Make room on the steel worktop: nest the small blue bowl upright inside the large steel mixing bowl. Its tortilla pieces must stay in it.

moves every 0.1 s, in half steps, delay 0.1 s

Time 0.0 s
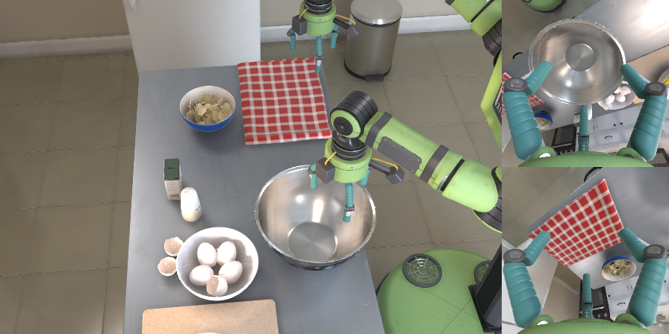C550 R533747543500600500508500400102e590700582 L539742431500600500509500400102e598697395

hold
R492502499498508502500 L507500487
R478508496496520504500 L517500463
R464512495496532504500 L532500432
R457514490494540505500 L544500403
R453514490494542505500 L552500384
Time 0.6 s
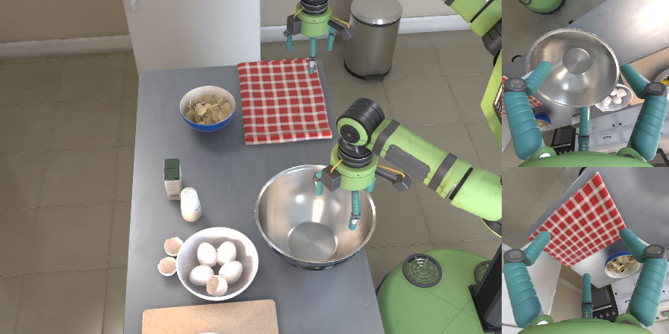C550 R529748543498600498497498400102e589701581 L543742425500600500508500400102e601698391

R453514490493544507500 L557500376
R453514492493544507500 L554500388e570516434
R452514494493544507500 L544500409
R452516496493544507500 L529500438
R450516494493544507500
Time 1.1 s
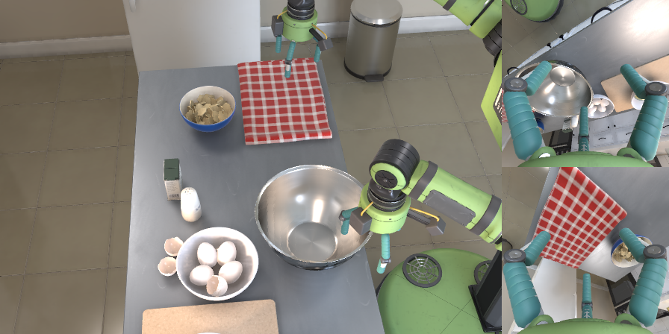C550 R519751541493600495466492406102e585702577 L553742402499600500509500400102e614701375

R450516494491544507500 L505500488
R450516494491542507500
R452516494493542507500
R452514494493542507500 L500500500
R452516494493544507500
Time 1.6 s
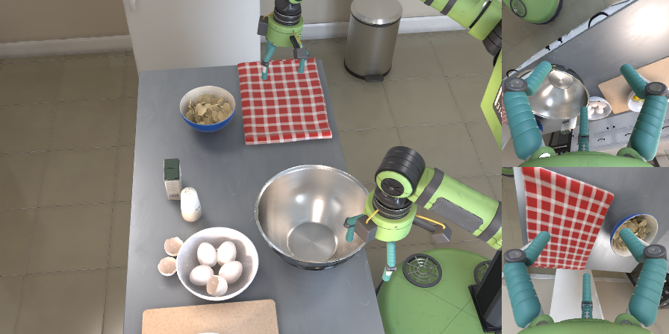C550 R509754540486599493439486422102e582705572 L554742399500600500508500400102e617702373

R452514494493544507500
R452516494493544507500
R454518494493544507500
R456520494493544507500
R460522495493544507500
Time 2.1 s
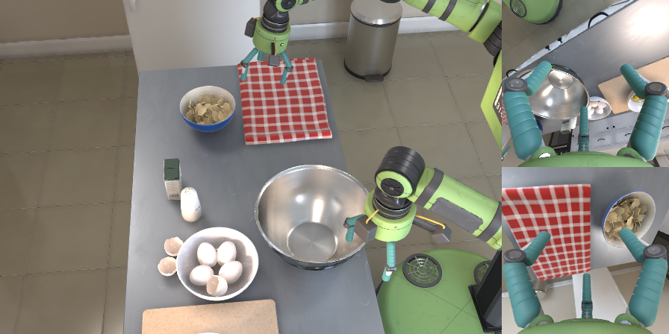C550 R499757538479598493419479445102e578707565 L554742399500600500509500400102e617702373

R462524495493542507500
R464528497493542507500
R466534497493542507500
R468538499493544507500
R472542498493542507500e492516481
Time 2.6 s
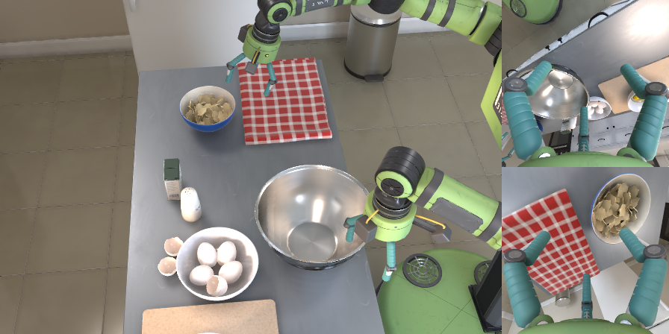C550 R491764538472596497407472477102e574712559 L554742399500600500509500400102e617702373

R478542498493540507500
R484534499494530505500
R492520499496518504500
hold
hold
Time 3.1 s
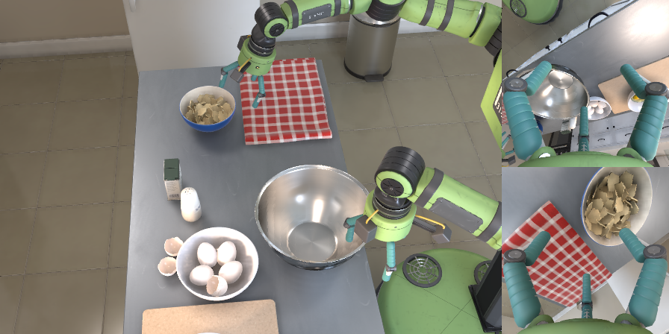C550 R488770537469595499405469497102e573714557 L554742399500600500509500400102e617702373

hold
hold
R496512502500500500460
R492524505500500500460
R490540505500500500460
R486546505500500500461
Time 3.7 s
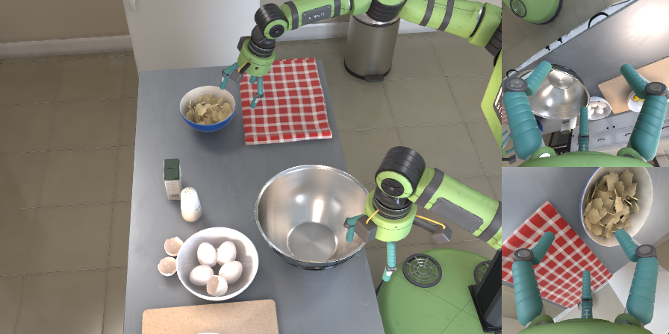C550 R488771538468595499405468497082e573715557 L554742399500600500509500400102e617702373

R486548503
R486544501
R488540501
R490534501
R492522499
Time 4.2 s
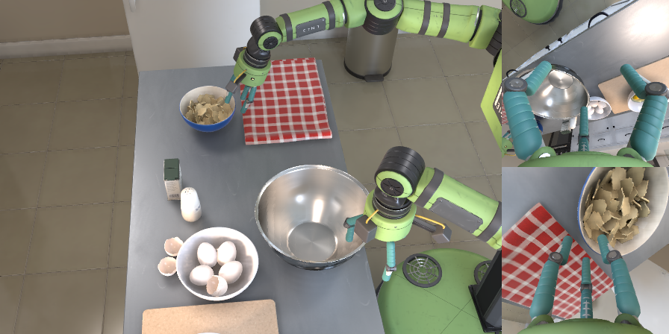C550 R485781539468595499405468497044e571723551 L554742399500600500509500400102e617702373

hold
hold
R500500500500500500460
R500500500500500500460
R500500500500500500460
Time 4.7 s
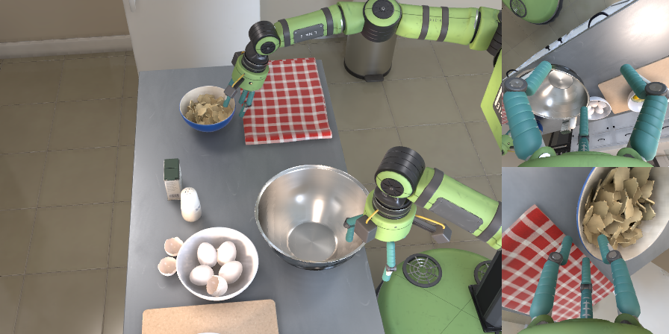C550 R484783538468595499405468497044e571724550 L554742399500600500509500400102e617702373

R500502500500500500468
hold
hold
hold
hold
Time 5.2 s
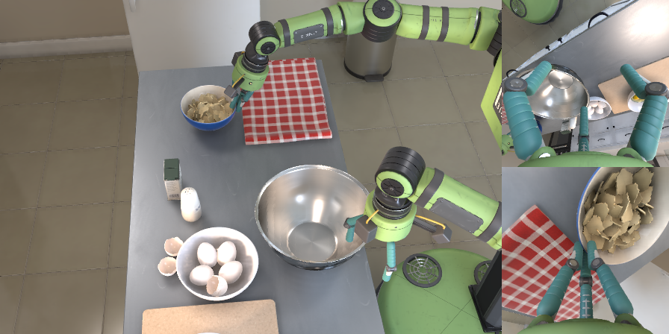C550 R484783538468595499405468497008e571724550 L554742399500600500509500400102e617702373

R502498502
R500482500
R500464500
R501438494
R503416488500496504500
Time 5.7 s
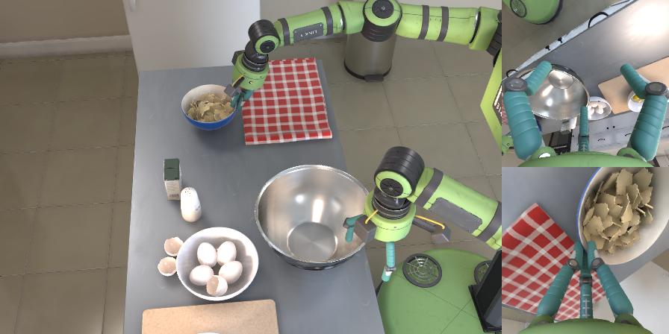C550 R484781539470595499405470497008e571723549 L554743400500600500509500400102e617702373

R512392481502494504500
R518376473500492504500
R525368462500492504500
R532372449500490502500
R546388430500486502500
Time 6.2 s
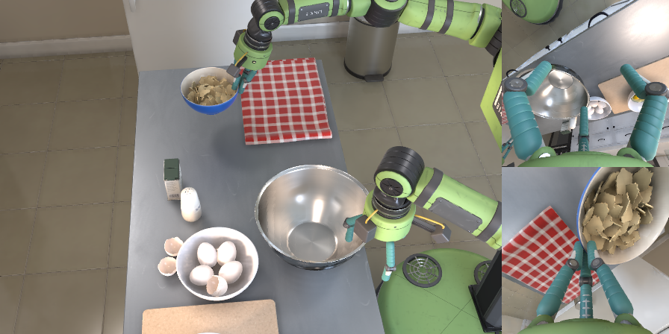C550 R487759534469595498405469493008e573709551 L554742399500600500509500400102e617702373

R558410413500482502500
R569442397500480502500e523440516
R575468390500478502500
R580486384500478502500
R580496382498478502500
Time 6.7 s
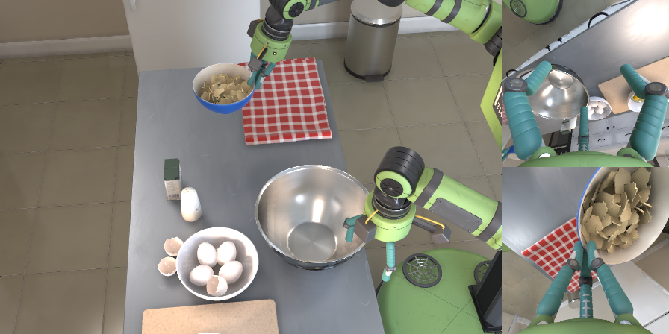C550 R498745517469595495407469482008e577700552 L554743399500600500509500400102e617702373

R580498380498478502500
R582500380498478500500
R582500378500478502500
R582500378500478502500
R582500380500478502500e506480450
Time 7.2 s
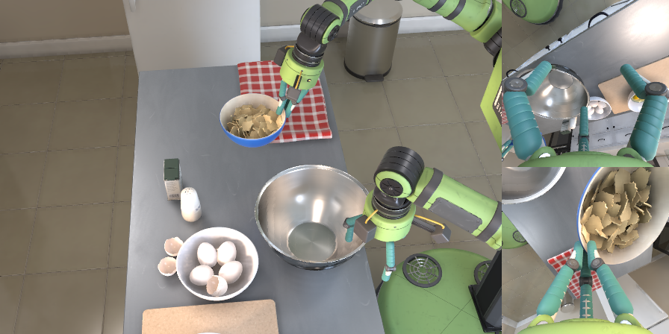C550 R516745489471595489411469466008e579694548 L554743399500600500509500400102e617702373

R582498380498478502500e507480444
R580498380498478502500e507482438
R580500382498478502500e506488434
R576500388498480502500e508492432
R571500398498482502500e509494437
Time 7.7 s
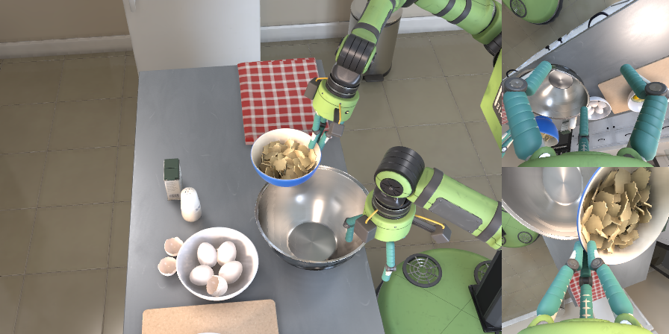C550 R531745467473595485417469454008e580691537 L554742399500600500508500400102e617702374

R557500418498486502500e508496447
R541498441498490502500e507496460
R523498468498494502500e504498478
Re503498490
hold
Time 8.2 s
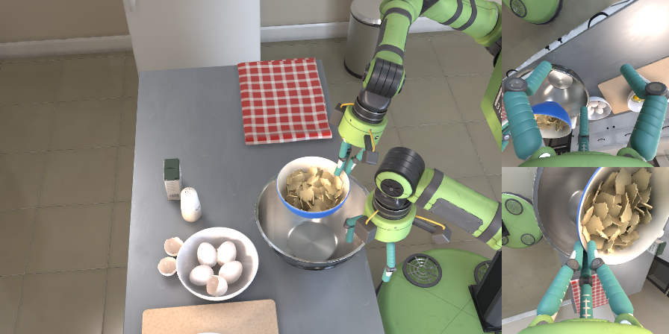C550 R543746451474595483422469446008e582691526 L554743399500600500509500400102e617702373

R502496500
hold
hold
R502512496
R502530494
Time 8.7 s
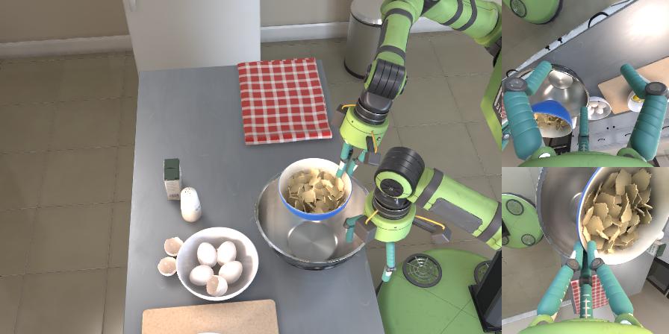C550 R543746450474595482422469446008e582691526 L554743399500600500509500400102e617702374

R502554494
R502570494
R502584496
R502588498
R502592500
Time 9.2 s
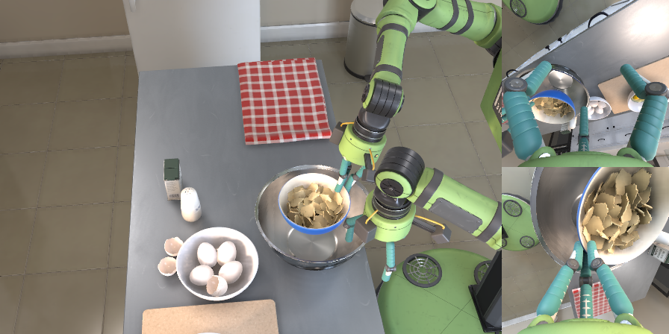C550 R543759449474595482422469446008e580695525 L554743399500600500509500400102e617702374

R502590500
R502584500e487532489
R502576500e491526491
R502558500
R502540500
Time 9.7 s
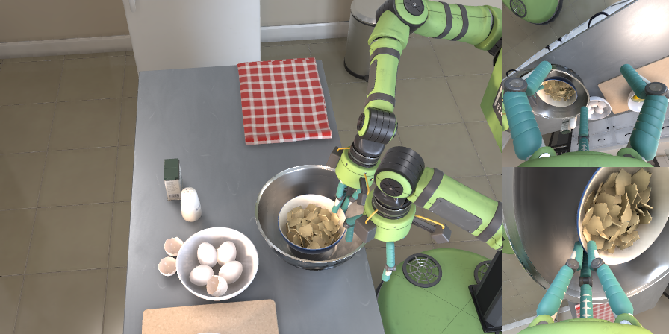C550 R543777449474595482422469446008e576703524 L554743399500600500508500400102e617702374

R500526500
R500518500
R500510500
hold
hold
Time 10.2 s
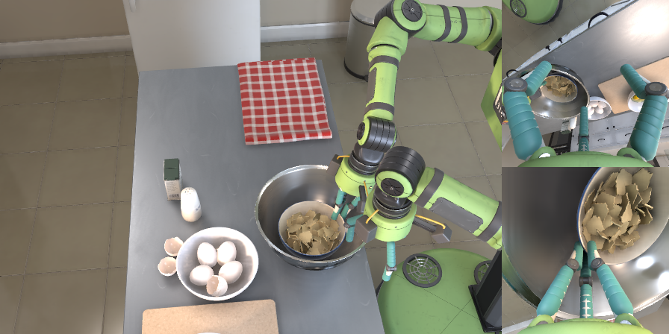C550 R543782449473595482422468446008e576705523 L554742399500600500509500400102e617702373

hold
R498498500498500502500
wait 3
R500498500
hold
hold
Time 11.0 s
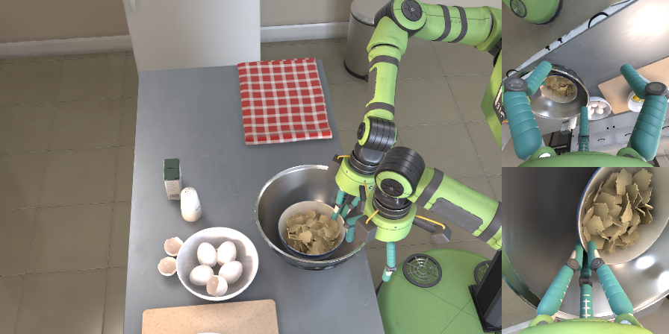C550 R543782449473594482422467446008e576705523 L554743399500600500509500400102e617702373

hold
R500498500500500502517
R500500500500500500500
hold
hold
hold
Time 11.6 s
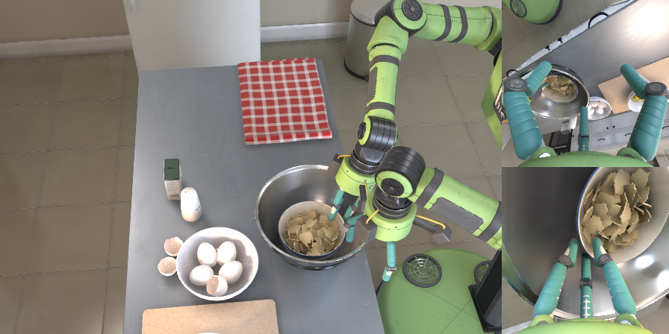C550 R543782449473594482422467446025e576705523 L554742399500600500509500400102e617702373

R500492500500500498500
R502476500
R500452500
R500428500
R502406502
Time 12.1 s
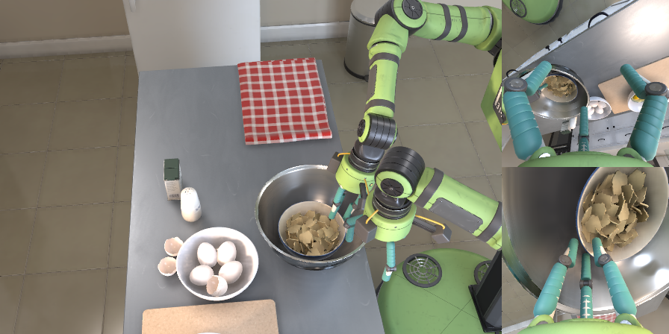C550 R543779449474595482422468446025e576704524 L554743399500600500509500400102e617702373

R506388504500500498540
R517380511500500498540
R534382523500500500540
R544400530502498500540
R542424530502500500534
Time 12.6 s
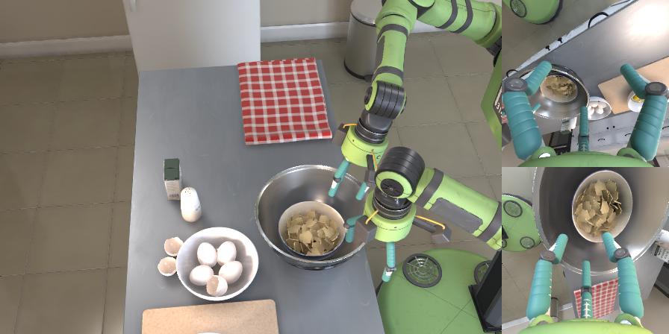C550 R546757451474595482422468446066e579694528 L554743399500600500509500400102e617702373

R530452521
hold
R506492502
hold
hold
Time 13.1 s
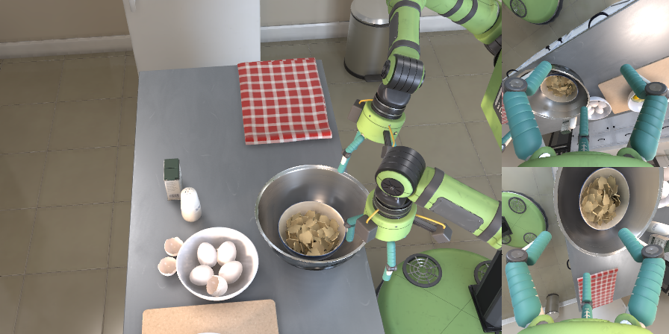C550 R551747455474595482422468446100e582688533 L554742399500600500509500400102e617702373

hold
hold
hold
hold
hold
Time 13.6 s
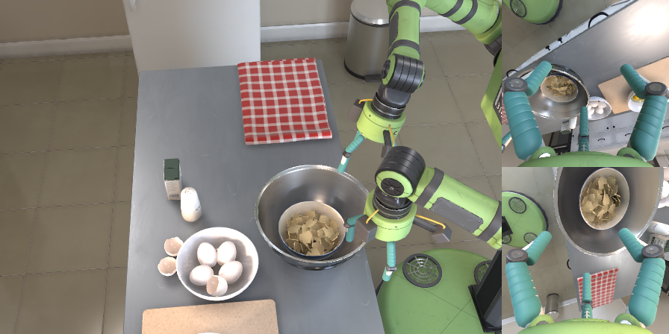C550 R551747455474595482422469446100e582688533 L554742399500600500509500400102e617702373

hold
hold
hold
hold
hold
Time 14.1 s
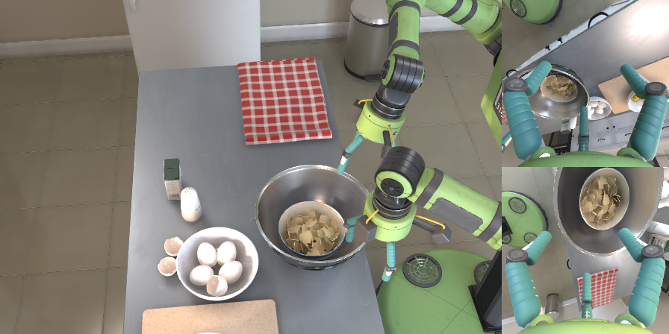C550 R551747455474595482422469446100e582688533 L554742399500600500509500400102e617702373

done
